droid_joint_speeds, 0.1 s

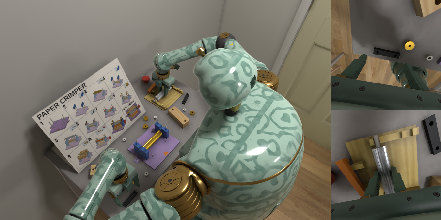R joints 92 44 -102 89 109 -86 -18, 529 -259 26, 0 0 -100, -100 1 0, 26. L joints 68 66 -80 138 114 -110 -74, 287 254 56, -20 1 -98, -1 -100 0, 87. Torso joints 287. Base. Camera -37 448 996, 39 -50 -78, -78 -62 1

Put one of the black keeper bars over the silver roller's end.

[0.13, 0.04, 0.01, 0.12, 0.11, -0.13, 0.09, 0.85, -0.11, -0.02, -0.02, -0.04, -0.16, 0.08, -0.06, 0.21, 0.000, 0.000, 0.000, 0.00]
